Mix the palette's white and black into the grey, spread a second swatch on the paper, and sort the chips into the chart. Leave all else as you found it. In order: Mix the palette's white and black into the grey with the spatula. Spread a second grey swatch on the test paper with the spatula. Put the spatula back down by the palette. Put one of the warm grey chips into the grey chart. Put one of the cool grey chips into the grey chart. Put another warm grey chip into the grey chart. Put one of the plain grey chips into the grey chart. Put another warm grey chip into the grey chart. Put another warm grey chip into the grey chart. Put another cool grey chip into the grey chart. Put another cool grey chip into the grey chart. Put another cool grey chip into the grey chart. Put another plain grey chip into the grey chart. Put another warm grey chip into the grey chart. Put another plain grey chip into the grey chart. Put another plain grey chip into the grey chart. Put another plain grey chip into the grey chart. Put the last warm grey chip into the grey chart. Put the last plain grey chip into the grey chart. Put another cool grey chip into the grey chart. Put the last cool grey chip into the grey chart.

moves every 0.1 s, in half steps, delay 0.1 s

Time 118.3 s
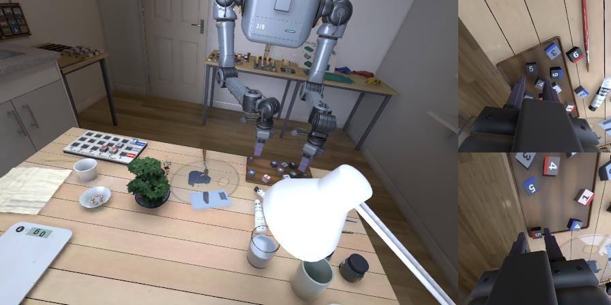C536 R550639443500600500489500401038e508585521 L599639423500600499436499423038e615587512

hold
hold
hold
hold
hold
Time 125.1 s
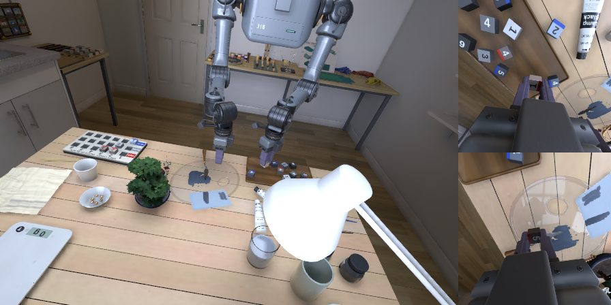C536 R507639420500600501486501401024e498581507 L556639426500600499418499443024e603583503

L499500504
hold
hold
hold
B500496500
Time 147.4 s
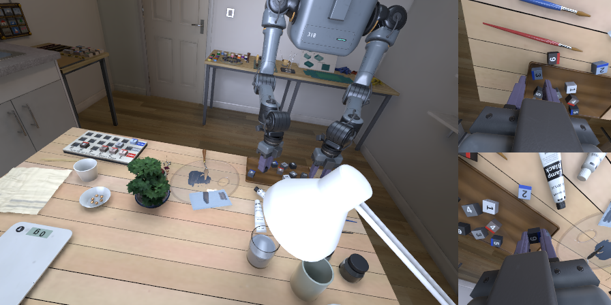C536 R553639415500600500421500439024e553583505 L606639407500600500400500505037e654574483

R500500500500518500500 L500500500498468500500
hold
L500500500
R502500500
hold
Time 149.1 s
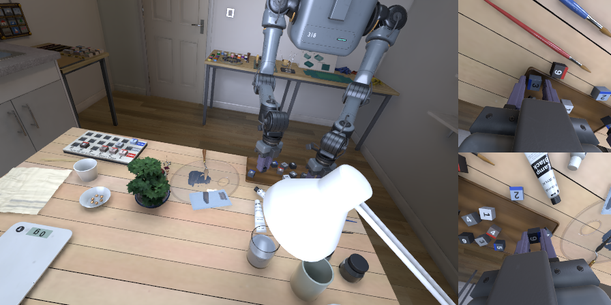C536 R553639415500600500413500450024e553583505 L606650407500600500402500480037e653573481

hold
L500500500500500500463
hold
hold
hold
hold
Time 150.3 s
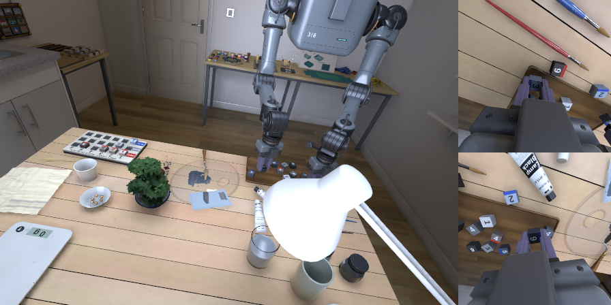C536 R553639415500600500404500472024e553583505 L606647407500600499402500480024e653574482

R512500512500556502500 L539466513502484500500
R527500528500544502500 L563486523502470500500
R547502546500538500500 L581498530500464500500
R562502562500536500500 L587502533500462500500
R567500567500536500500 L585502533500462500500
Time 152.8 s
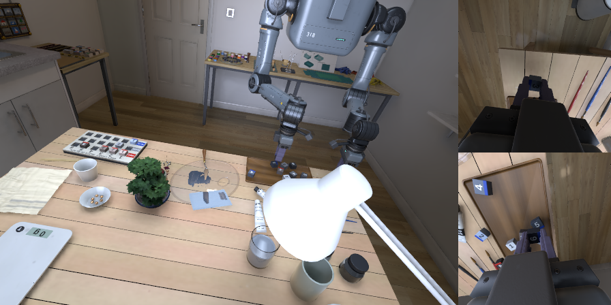C536 R572639436500600500514500599024e548586518 L636639419500600500479500402024e667585503

B500472499
B500467500
B500463500
B500459499
B500455499
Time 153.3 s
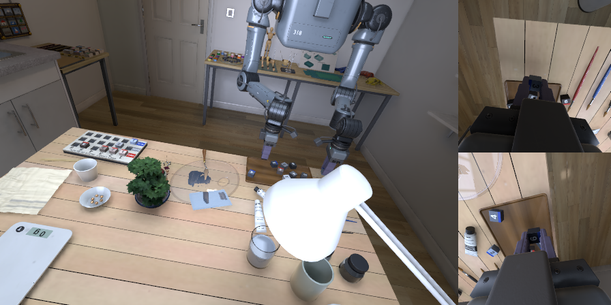C536 R553639437500600500514500599024e527586520 L617639420500600500479500402024e646585505

B500450499
B500446499
B500442499
B500440499
B499437499
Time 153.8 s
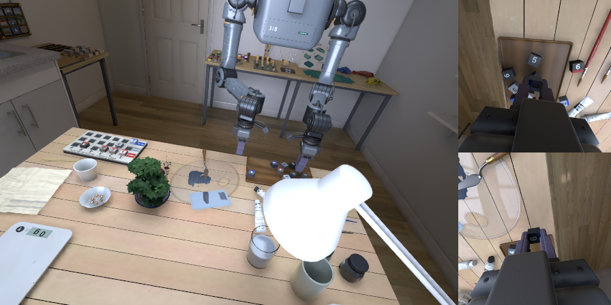C536 R526639440500600500514500599024e503586522 L590639423500600500479500402024e622585507

B499434499
B500432499
B500431499
R500498498 B500429499
B500428499
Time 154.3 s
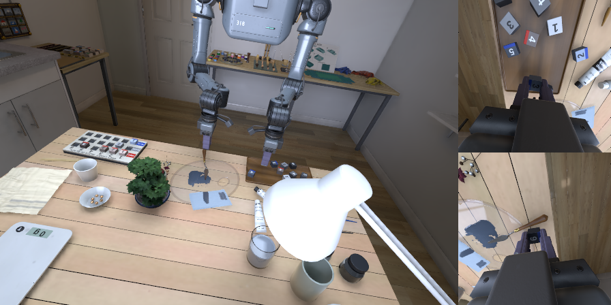C536 R485639444500600500515500599024e458586527 L548639427500600500478500402024e577585511

B500428499
B500428499
L500500500 B500429499
B500430499
B500431499
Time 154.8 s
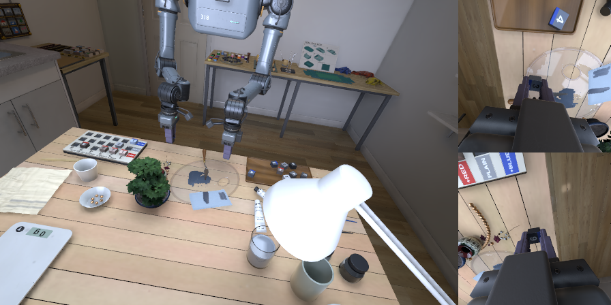C536 R448639448500600500515500599024e426586530 L512639430500600500478500403024e544585514

B500432499
B499435499
B499437499
B500440499
B500444499
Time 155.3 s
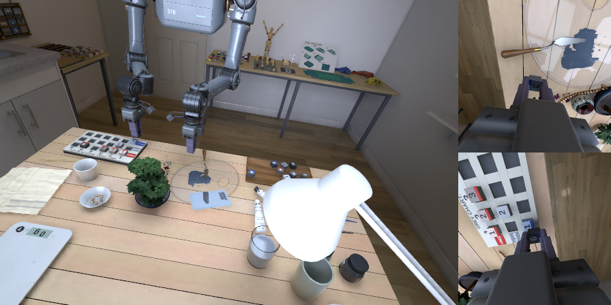C536 R410639452500600500515500599024e389586535 L474639434500600500477500403024e507585518

B500447499
B500451499
B500455499
B500459499
B500464499
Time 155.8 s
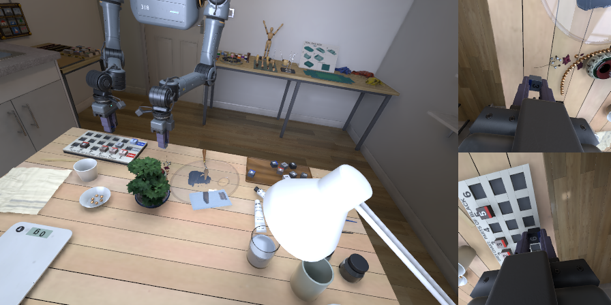C536 R379639456500600500516500599024e355586538 L442639438500600500477500403024e474585521

B500469500
B500474500
B500480500
B500485500
B500490500
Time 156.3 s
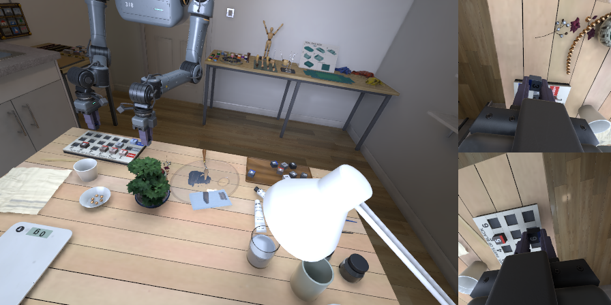C536 R365639457499600500516500599024e344586540 L428639439500600500477500403024e462585522

hold
hold
hold
hold
hold
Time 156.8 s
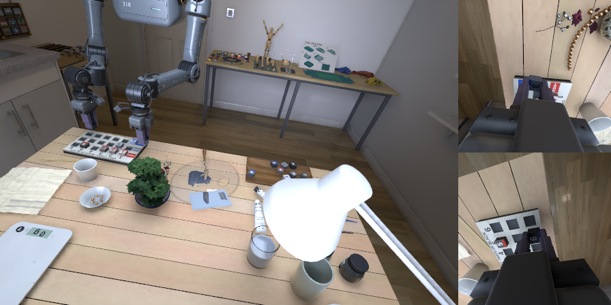C536 R363639458500600500516500599024e341586540 L426639439500600500477500403024e459585523

hold
hold
R491504498
R481510496500498500500
R476518495500496500500
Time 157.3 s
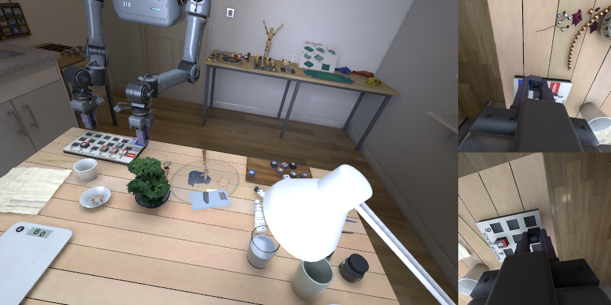C536 R362639457500600500516500599024e341586540 L426639439500600500477500403024e459585523

R478522494
R487520497
R498518498
R500512500
hold
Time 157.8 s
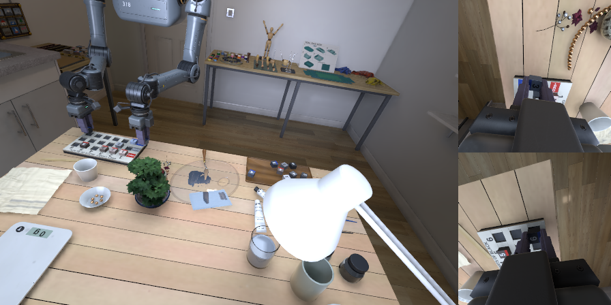C536 R358645456500600500514500599024e345587541 L426639439500600500477500403024e459585523

hold
hold
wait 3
R502502500
R504506499
R504508499
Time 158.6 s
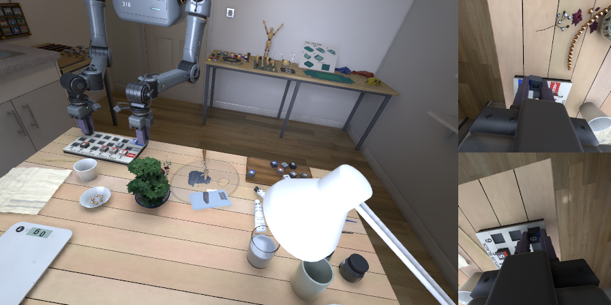C536 R358646456499600500514500599024e345587541 L426639439500600500477500403024e459585523

R502508500
R500508500500498500500
R500508500
hold
R500502500
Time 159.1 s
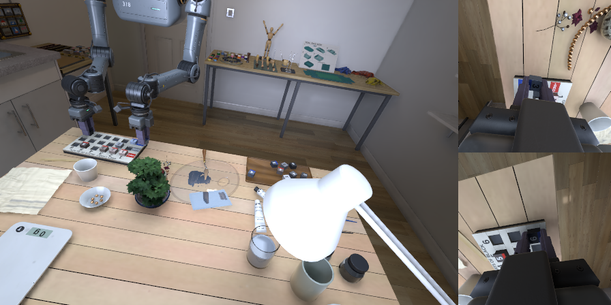C536 R358648456500600500513500599024e347587541 L426639439500600500477500403024e459585523

hold
hold
R500500500500500500510
R500500500500500500508
hold
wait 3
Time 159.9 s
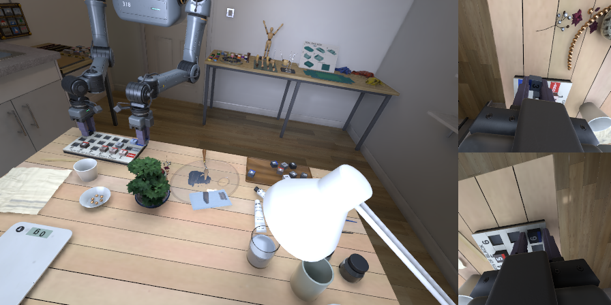C536 R358648456500600500513500599033e347587541 L426639439500600500477500403024e459585523

R500496500
R500484500 L500500500500498500500
R500476500 L500500500500496500500
R500482500
hold
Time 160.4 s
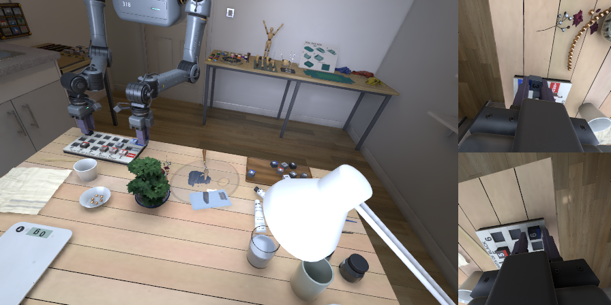C536 R358645456499600500513500599032e345587541 L426639439500600500479500402024e459585523

L500500500
R492488502 L489500504500498500500
R480468502 L473500510500496500500
R458470503500494500500 L450500516500496500500
R434486506500486500500 L429500523500496500500
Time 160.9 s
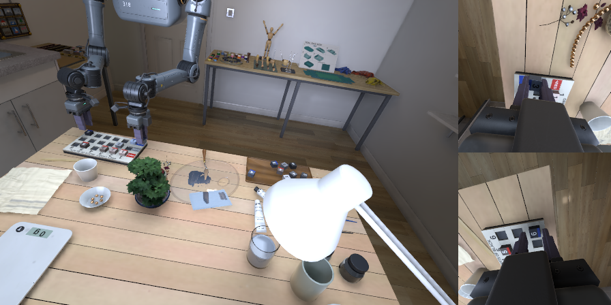C536 R355640457499600500513500599032e341587541 L422639441500600500480500402024e459585523

R418498511500482500500 L416500528500496500500
R411502512500480500500 L410500531500496500500
R412500508500480500500 L410500531500496502500
R418500507500480500500 L416500528500496502500
R436500507500480502500 L433506522500496500500
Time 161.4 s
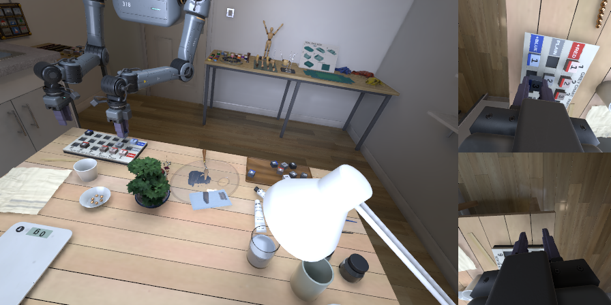C536 R332639459500600500495500600032e337587546 L398640449499600500484500401024e451584521

R458500505500480502500 L456518515e482496502
R478500503500480500500 L479526508
R494502501500480500500 L495530505
R500500500500486500500 L500522502
R500500500500494500500
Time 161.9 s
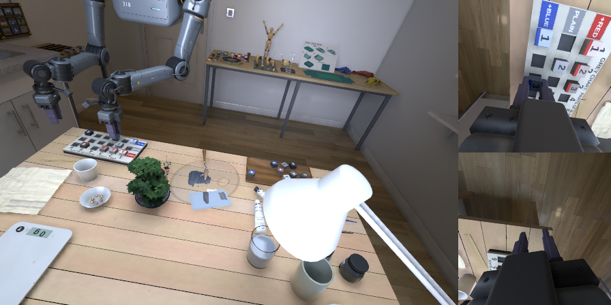C536 R324639460500600500476500597032e337587547 L390645452500600501486501401024e446583521

hold
hold
hold
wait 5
L498506500e506502499
L498510500
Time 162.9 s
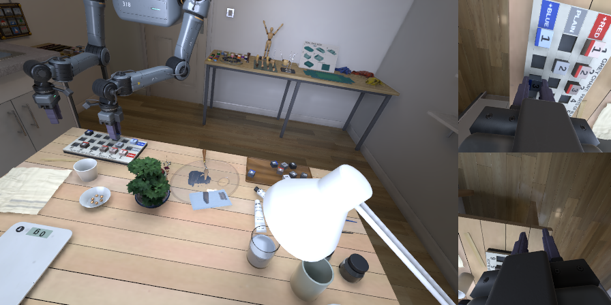C536 R324639460500600500474500597032e337587547 L390646452500600500486500401024e446583521

L500510500
L498510500
L500508500
hold
hold
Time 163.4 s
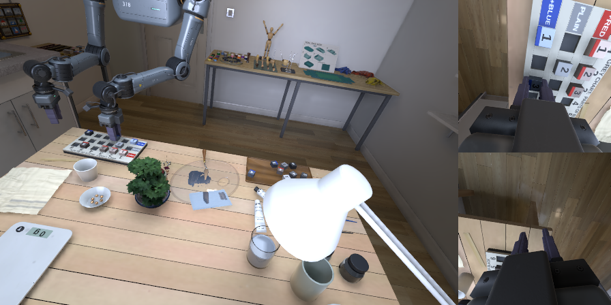C536 R324639460500600500474500597032e337587547 L389648452500600500486500401024e446583521

hold
L500500500500500500510
L500500500500500500508
hold
hold
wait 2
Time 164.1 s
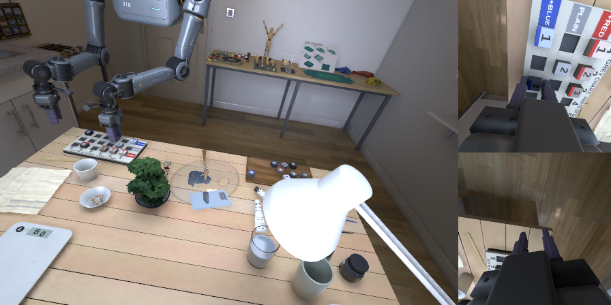C536 R324639460500600500474500597032e337587547 L389648452500600500486500401032e446583521

L500498500
L500482500
R502500500 L504464501500502500504
R516500499 L520460498500516500500
R536500499 L542466495500530500500
R565500499 L574480493500536500500
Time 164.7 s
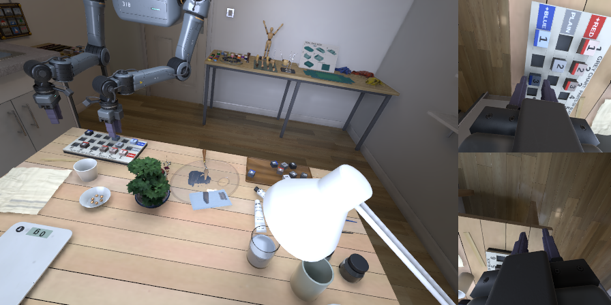C536 R325639460500600500474500597032e337587547 L391642452499600500480500402032e448583522

R585500497 L596494490500538500500
R597500496 L606502488500536500500
R599500496 L608502488500536500500
R599500496 L608500488502538498500
R601500495 L606500488502538498500
